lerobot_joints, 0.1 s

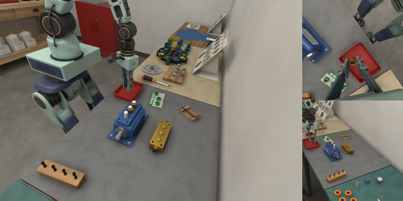R joints -16 20 -5 140 4 21 -59, 330 64 75, 0 0 -100, -92 38 0, 23. Torso joints 390. Base. Camera 651 -516 541, -22 73 -64, 92 37 10
{"j1.pos": -16.4, "j2.pos": 19.9, "j3.pos": -4.6, "j4.pos": 139.8, "j5.pos": 4.3, "j6.pos": 20.6, "j7.pos": -59.4, "grip.pos": 17, "t1.pos": 389.7, "forward.pos": 0.0, "left.pos": 0.0, "turn_left.pos": 0.0}

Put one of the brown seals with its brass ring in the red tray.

{"j1.pos": -16.7, "j2.pos": 21.7, "j3.pos": -3.7, "j4.pos": 140.2, "j5.pos": 5.1, "j6.pos": 18.4, "j7.pos": -59.1, "grip.pos": 13, "t1.pos": 389.8, "forward.pos": -0.1, "left.pos": 0.0, "turn_left.pos": 0.0}
